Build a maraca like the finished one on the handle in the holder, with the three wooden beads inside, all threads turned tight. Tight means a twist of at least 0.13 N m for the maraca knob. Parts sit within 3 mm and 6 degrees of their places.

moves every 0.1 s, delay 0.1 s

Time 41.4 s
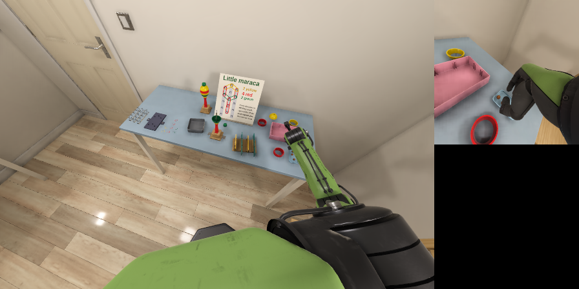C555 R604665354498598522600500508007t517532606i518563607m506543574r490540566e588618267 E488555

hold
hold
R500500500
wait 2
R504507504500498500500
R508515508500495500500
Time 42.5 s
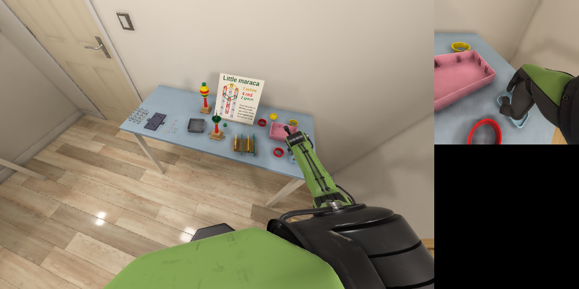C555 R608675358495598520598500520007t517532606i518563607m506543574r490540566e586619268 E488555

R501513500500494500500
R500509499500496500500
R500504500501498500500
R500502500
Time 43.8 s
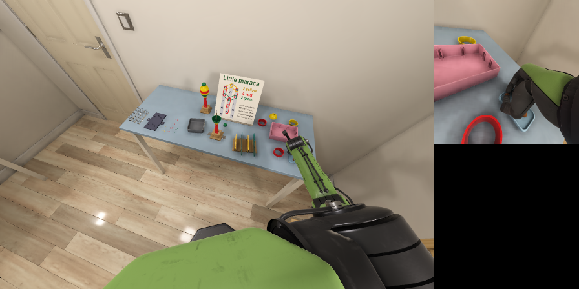C555 R608679358494598521596500527001t517535607i518557608m506543574r490540566e586619268 E488555

hold
R500500500t500504499i500497499m500500497r500500497
R500497500500501500500t500504499m500500497r500500497
R500494500500502500500m500500497
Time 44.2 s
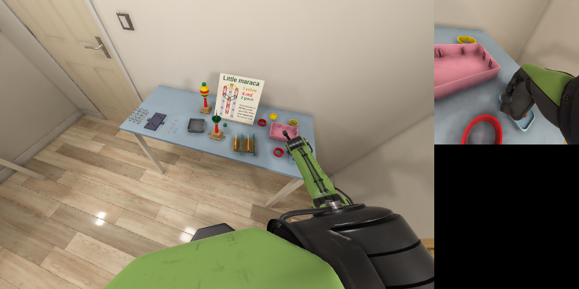C555 R608679358494598520597500526000t518535606i519557607m506544570r490540562e586619267 E488555

R500491500500503500500t500502499i500498499m500500497r500500497
R499489500500504500500m500500497r500501498
R499488500500505500500m500500499
R500488500500505500500r500501500
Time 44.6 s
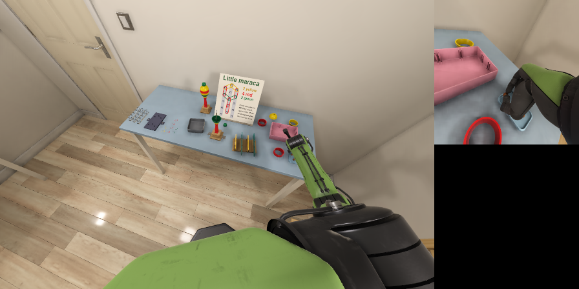C555 R608675358496598521598500521000t518535606i518557608m506544567r490541559e586619268 E488555

R500490501500504500500
R500495500
hold
hold
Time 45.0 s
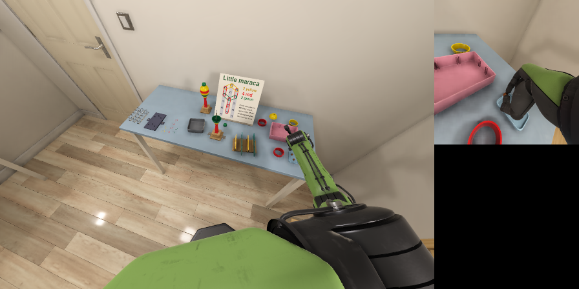C555 R608672358496598521599500517000t518535606i518557608m506544567r490542560e587618269 E488555

R500500500
hold
R498498501
R490492503500498500500
R479484505501494500500
R467480508502489500500
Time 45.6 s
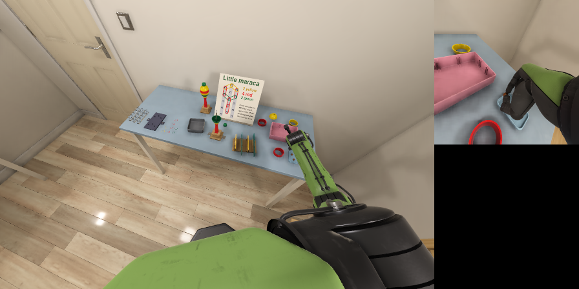C555 R605670358496598521598500519000t518535606i518557608m506544567r490542560e586619269 E488555

R459479511502485501500
R455480513502483501500
R453481514502482501500
R451482514503482501500
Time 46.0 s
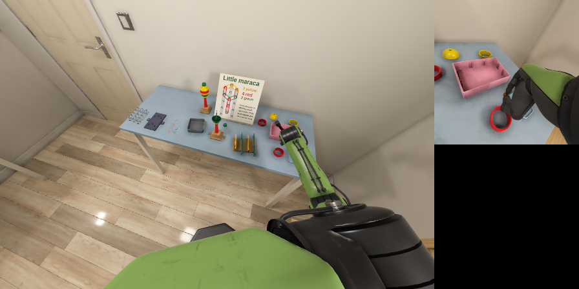C555 R586661364490597522590500543000t518535606i518557608m506544567r490542560e582621269 E488555

R449483514503482502500
R449484514503483502500
R449485515502483502500
R449485515502484502500
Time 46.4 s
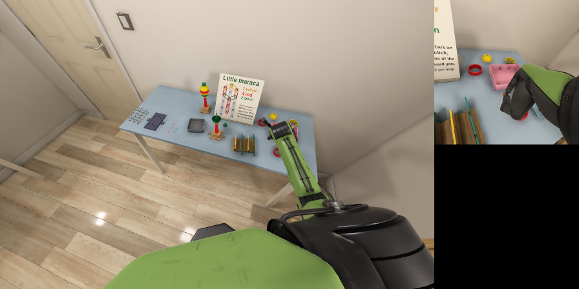C555 R568655369483596523579500561000t518535606i518557608m506544567r490542560e572625272 E488555

R448486515502485503500
R448487515503485503500
R448487515503485503500
R448488514502486503500
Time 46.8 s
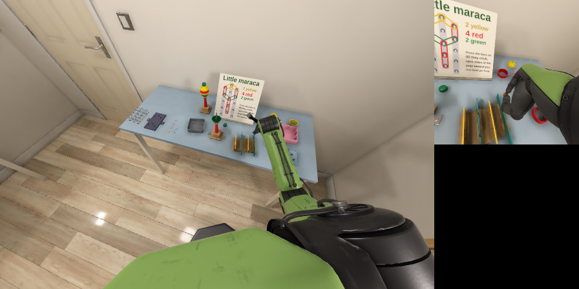C555 R544648376474594521561500579000t518535606i518557608m506544567r490542560e559627278 E488555

R448489514502487503500t500501500m500500501r500500501
R448491514502487503500
R449492514502488503500
R452494514501489503500i500497499
